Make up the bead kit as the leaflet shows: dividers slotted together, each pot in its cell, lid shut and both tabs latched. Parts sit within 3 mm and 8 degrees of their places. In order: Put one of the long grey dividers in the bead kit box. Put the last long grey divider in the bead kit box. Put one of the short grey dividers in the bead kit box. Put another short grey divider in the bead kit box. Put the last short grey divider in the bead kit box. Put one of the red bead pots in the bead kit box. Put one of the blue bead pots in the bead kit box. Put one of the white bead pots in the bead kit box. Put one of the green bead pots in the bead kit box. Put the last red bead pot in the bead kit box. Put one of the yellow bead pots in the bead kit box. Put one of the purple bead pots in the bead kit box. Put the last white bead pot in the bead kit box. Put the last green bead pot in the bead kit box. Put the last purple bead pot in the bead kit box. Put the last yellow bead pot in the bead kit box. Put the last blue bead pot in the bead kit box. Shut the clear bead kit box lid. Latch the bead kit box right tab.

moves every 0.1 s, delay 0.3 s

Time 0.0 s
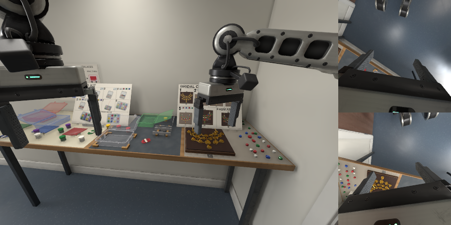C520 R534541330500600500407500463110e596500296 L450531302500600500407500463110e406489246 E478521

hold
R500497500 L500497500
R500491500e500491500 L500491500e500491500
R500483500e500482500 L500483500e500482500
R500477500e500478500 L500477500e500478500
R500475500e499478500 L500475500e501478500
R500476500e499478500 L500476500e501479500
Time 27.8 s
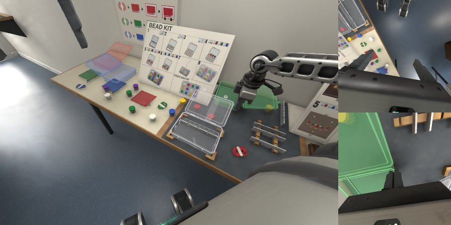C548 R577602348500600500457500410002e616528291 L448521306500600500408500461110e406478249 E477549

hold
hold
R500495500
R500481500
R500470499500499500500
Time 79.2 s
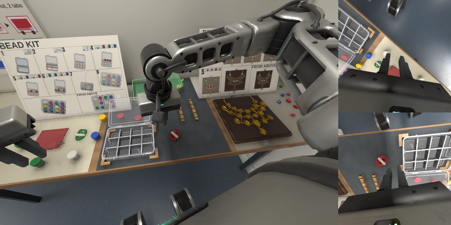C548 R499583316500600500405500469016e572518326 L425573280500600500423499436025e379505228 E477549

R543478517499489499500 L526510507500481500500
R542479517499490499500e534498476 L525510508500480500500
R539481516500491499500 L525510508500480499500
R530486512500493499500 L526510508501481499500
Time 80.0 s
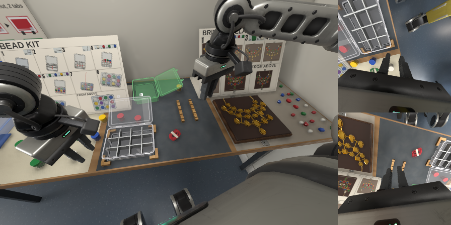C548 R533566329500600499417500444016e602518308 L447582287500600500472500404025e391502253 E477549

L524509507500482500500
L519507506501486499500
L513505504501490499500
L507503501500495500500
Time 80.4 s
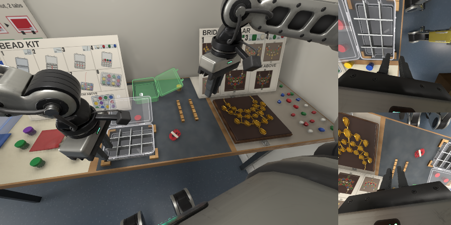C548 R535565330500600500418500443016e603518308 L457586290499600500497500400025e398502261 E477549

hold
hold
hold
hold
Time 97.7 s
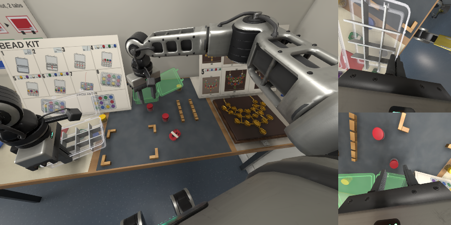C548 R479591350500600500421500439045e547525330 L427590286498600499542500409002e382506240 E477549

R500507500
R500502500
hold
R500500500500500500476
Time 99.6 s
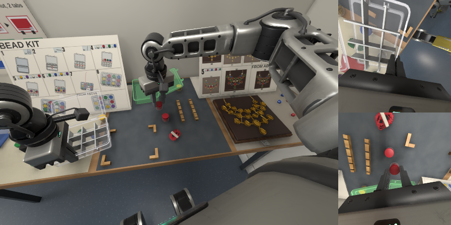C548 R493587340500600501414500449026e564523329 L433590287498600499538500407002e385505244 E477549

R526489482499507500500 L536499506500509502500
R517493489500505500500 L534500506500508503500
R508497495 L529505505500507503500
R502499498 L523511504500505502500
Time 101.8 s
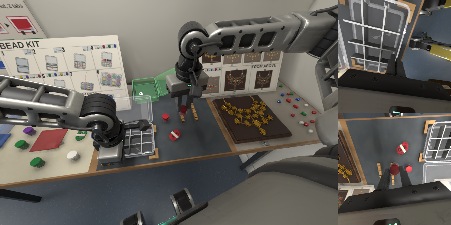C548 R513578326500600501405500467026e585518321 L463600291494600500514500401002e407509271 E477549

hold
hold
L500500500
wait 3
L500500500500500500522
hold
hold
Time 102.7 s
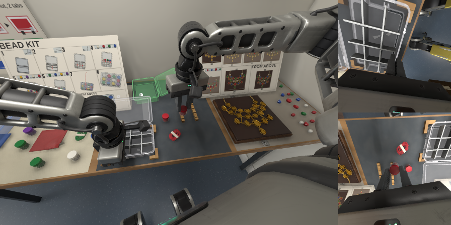C548 R513578326500600501405500467026e585518321 L463601291494600500514500401002e407510271 E477549

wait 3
L500495500
L500482500
L497474499500502500500
L489480497500508499500
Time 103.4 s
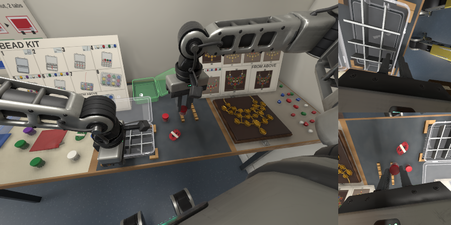C548 R513578326500600501405500467026e585518321 L463601291494600500514500401024e407510271 E477549

L481487495499514499500
L477489493499517499500
R495501499500501500500 L475488492499519500500
R480503496500502500500 L474488493500520500500
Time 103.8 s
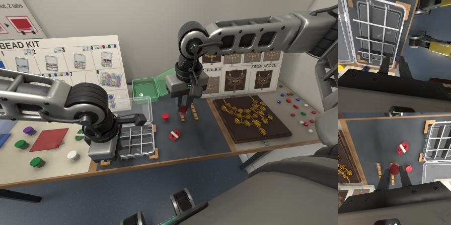C548 R513578326500600501405500467026e585518321 L460592291495600500508501400024e403505267 E477549

R466506493500503500500 L475488493500519499500
R457507491500505500500 L474488493499519500500e482495472
R453508490500505500500 L474487493499519500500
R452508489500505500500 L475487492499519499500
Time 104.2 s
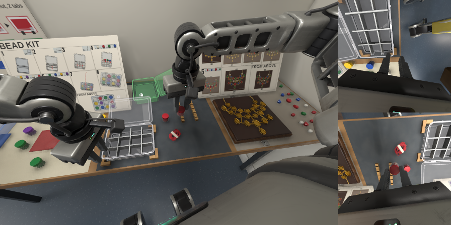C548 R509579325500600501405500469026e581518323 L450587288496600501480500402024e393503256 E477549

R452508489500505500500e449500506 L475488492499519500500
R452508489500505501500 L475488493499520500500
R453508490500505501500 L475487493499520500500
R454508490500505501500 L474487493500519500500
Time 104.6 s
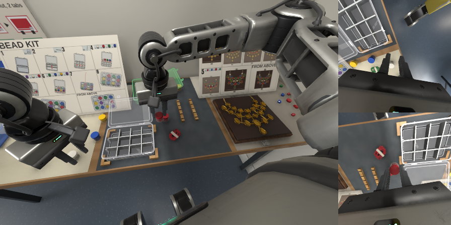C548 R490582321501600501403501476026e560519329 L438581285498600501453500412024e385503243 E477549

R459507491500504501500 L474488492500519499500e492503471
R469505494501503501500 L475487492499519499500e493504473
R481503496 L475487493499519500500e494506475
R492501498500501500500 L475488493499519500500
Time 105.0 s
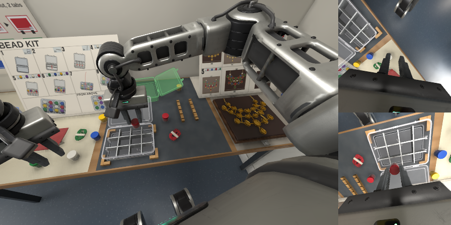C548 R466586316500600500401500484026e535521328 L426575281498600501427500432024e379505226 E477549

L475488492499519500500
L475487493500519500500
L477489494500518500500
L483492495499513500500
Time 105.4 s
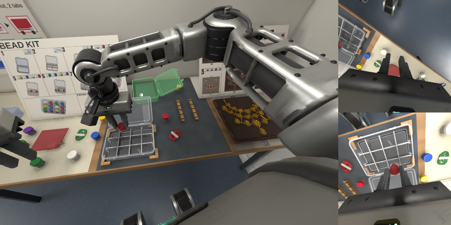C548 R459588315500600501401500487026e529522327 L416570278500600500412500453024e377507218 E477549

L489495496499508500500
L495497499500504500500
hold
hold
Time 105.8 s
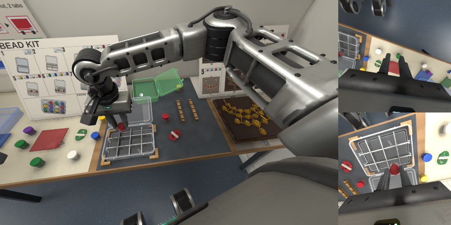C548 R459588315500600501401500487026e530522327 L406565275500600500403500478024e376511209 E477549

R501509501
R502517502499499500500
R501519501
R500518500
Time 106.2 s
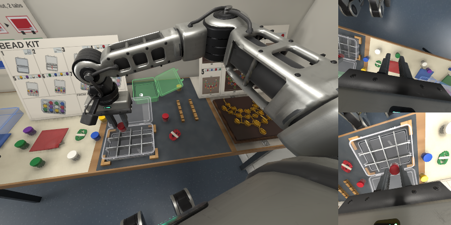C548 R459588315500600501401500487026e530522327 L405565275501600500402501480024e376511209 E477549

R500513500
R500508500
hold
R500501500500500500510
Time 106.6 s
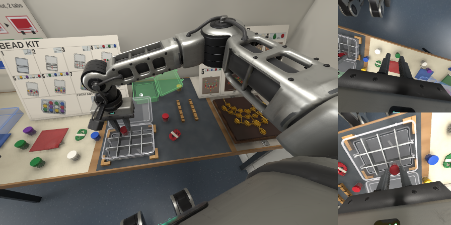C548 R460595315500600500401500486026e529526327 L405565275500600500402500480024e376511209 E477549

R500501500500500500504
hold
R500500500
hold
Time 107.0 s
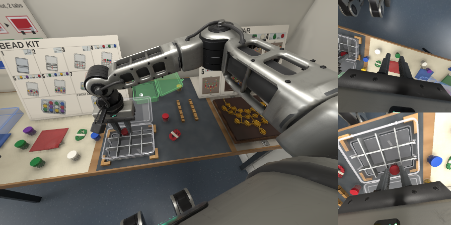C548 R460597315500600500401500486036e529527327 L405565275500600500402500480024e376511209 E477549

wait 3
R500489500 L508507510
R503479500 L517515522500501500522
R515480504500497500500 L523519529500502500500e506486540
R530485506500494500500 L525520532500502500500e508489544
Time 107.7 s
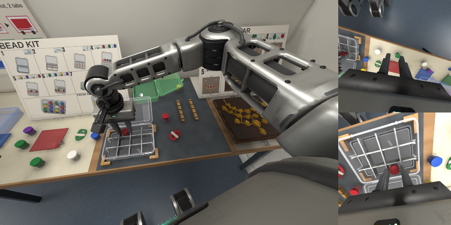C548 R460597315500600500401500486030e529527327 L405565276501600500402501480024e376511209 E477549

R541485508500493500500 L526521533e510495546
R546484510500492500500 L526522533501502500500e513498545
R547483510500491500500 L526521533501502500500
R548483510500491499500 L526521533500502500500
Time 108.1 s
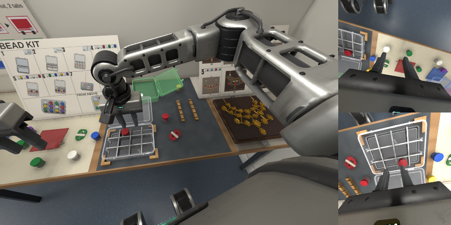C548 R471588317500600500402500479030e542522329 L417575290500600499402500482046e379507231 E477549

R548483510500492499500 L525521532
R549483510499492499500 L523520530501501500500
R548482510499491500500e551492485 L518514523501501500500
R548483510500491500500 L512509515501501500500
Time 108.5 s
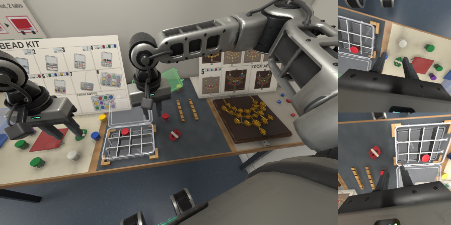C548 R490581321500600501405500468030e558519329 L427583303500600499401500485046e385507245 E477549

R548483509500492499500 L506504508
R548483510500492499500
R547483510500491499500
R544484509500492499500
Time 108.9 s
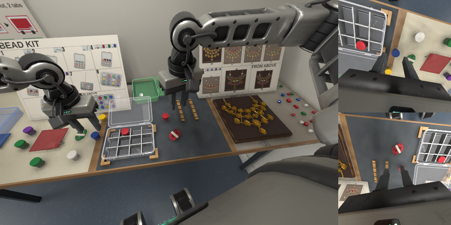C548 R511573325499600500410499456030e581516323 L434589311500600499401500486046e392511257 E477549

R533488507500494499500
R522492505500496499500
R511496503
hold
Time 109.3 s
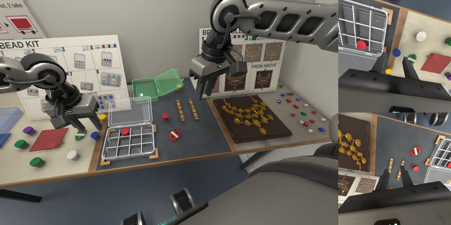C548 R531566329499600500416500445030e599518311 L434589312500600500401500486046e392511258 E477549

R500500500
hold
L499501500
L496504500
L494507500
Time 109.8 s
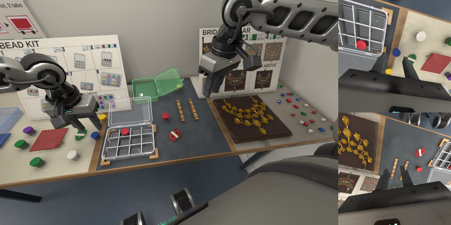C548 R535565330500600500418500443030e603519308 L434589312500600500401500486046e392511258 E477549

L496509501
L498512501500501500500
L500516500
L500518500
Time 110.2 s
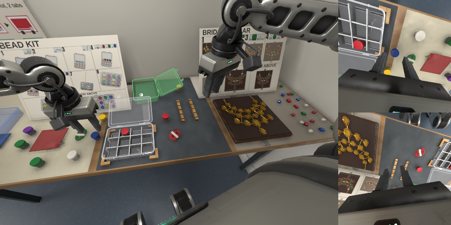C548 R535565330500600500418500443030e603519308 L433591312500600500401500486046e391512258 E477549

L500514500e502505504
L500508500e501499501
Le501499501
hold
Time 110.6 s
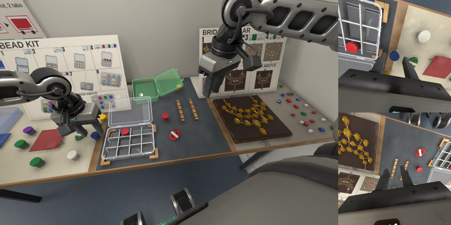C548 R535565330500600500418500443030e603519308 L432598312500600500401500487046e392515259 E477549

L500500500500500500476
hold
hold
hold
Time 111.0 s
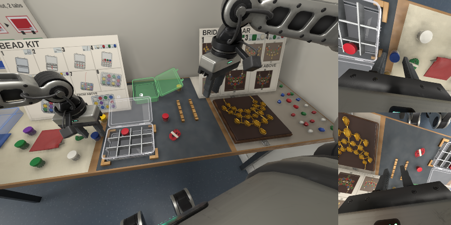C548 R535565330500600500418500443030e603519308 L432599312500600500401500487044e392515259 E477549

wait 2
L500489500
L501478500
L510471501500500499500
L522470502500500498500
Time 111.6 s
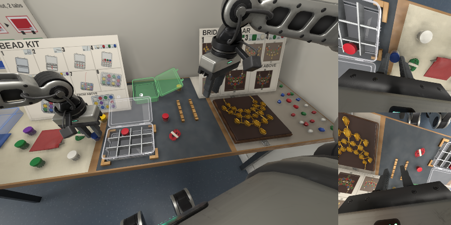C548 R535565330500600500418500443030e603519308 L432599312500600500401500487027e392515259 E477549

L537479505500500496500
L550491507501500495500
L556498507501500495500e525498524
L557499507501500494500e529498525
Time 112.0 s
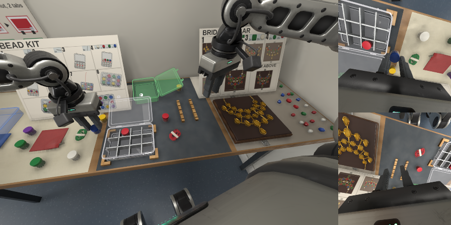C548 R535565330500600500418500443030e603519308 L442586313503600500401503487027e395510261 E477549

L556500507501500494500e528503523
L553502507501500494500e527507521
L541506505501500495500
L526509503
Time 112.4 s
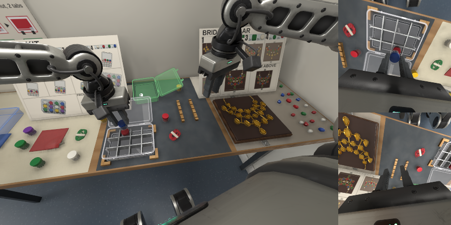C548 R535565330500600500418500443030e603519308 L464585316510599501401510487027e404510269 E477549

L512507502
hold
L499500500500500499500
hold
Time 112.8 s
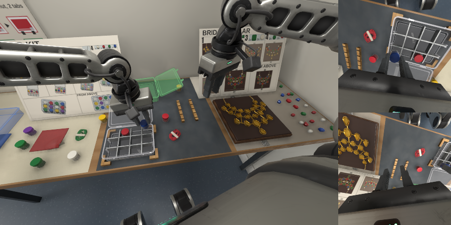C548 R535565330500600500418500443030e603519308 L479588318515599502402516487027e414513276 E477549

hold
hold
L499506500500500501500
L499513499
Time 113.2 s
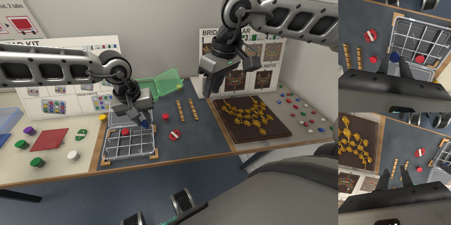C548 R535565330500600500418500443030e603519308 L479588318516599502402517487027e414513277 E477549

L500515499
L500513500
L499510500
L500507500
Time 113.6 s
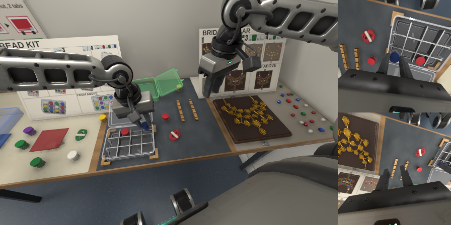C548 R535565330500600500418500443030e603519308 L479592317516599502402516487027e414515277 E477549

L500504500
L500502500500499500512
hold
hold
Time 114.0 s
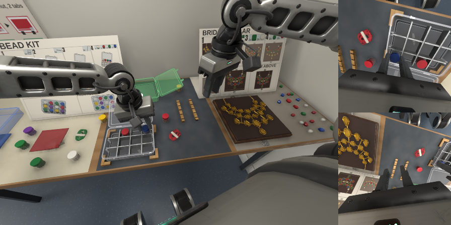C548 R535565330500600500418500443030e603519308 L479596317516599502402516487027e415517278 E477549

hold
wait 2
L500489500
L497480499
L484485493500500501500
